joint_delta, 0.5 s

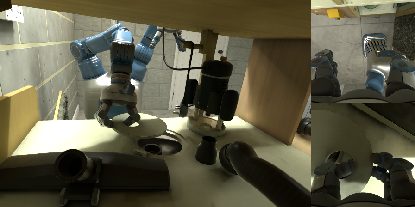R joints -40 85 -73 52 53 49 73, 714 -28 75, 46 -8 -89, 17 -97 17, 27, tips 0 -24 106, 17 26 109, -15 25 108. L joints -9 5 1 101 -20 78 105, 396 210 303, 0 0 -100, 0 -100 0, 115, tips 0 72 116, 15 -71 117, -15 -71 117. Torso joints 44. Camera 1201 -71 306, -91 28 -31, 27 96 9

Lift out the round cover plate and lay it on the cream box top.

R513382557735547392254485t500516489i498483489m500485492 L500500500501500499500500
